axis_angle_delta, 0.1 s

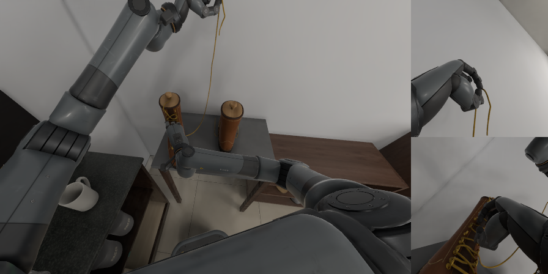R 595 10 156, 83 2 -56, 56 9 83, 0, tips 17 35 108, 25 58 109, 6 44 75, -13 40 67. L 634 -208 588, -5 -98 -19, -52 18 -84, 0, tips 16 -38 109, 24 -50 108, 6 -44 65, -13 -42 58. Base. Camera 125 -21 629, 62 -17 -76, -27 -96 0

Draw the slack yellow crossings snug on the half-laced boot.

right position: 0.0 0.0 0.0; rotation: 0.77 -0.63 0.06 0.2; gripper: 0.1; thumb: 0.0 0.0 0.0; index: 0.0 0.0 0.0; middle: 0.0 0.0 -0.1; ring: 0.0 0.0 0.0
left position: 0.1 -2.1 4.8; rotation: -0.02 0.03 1.00 1.0; thumb: 0.2 -0.6 -0.3; index: 0.0 0.4 -0.2; middle: 0.0 0.0 0.0; ring: 0.0 0.0 0.0
base: 0.0 0.0 0.0
